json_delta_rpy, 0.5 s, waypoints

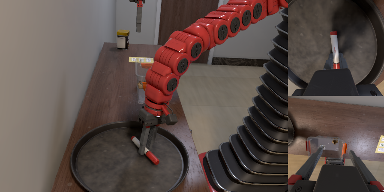R 658 36 291, 0 0 -100, 0 -100 0, 80. L 631 491 19, 14 9 -99, -84 -52 -17, 16. Camera 687 1103 533, -6 -88 -47, -100 4 6

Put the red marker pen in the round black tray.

{"right": {"position": {"x": 0.5, "y": 0.2, "z": -0.4}}, "left": {"position": {"x": 1.0, "y": 1.0, "z": -2.0}, "grip": 0.39}}
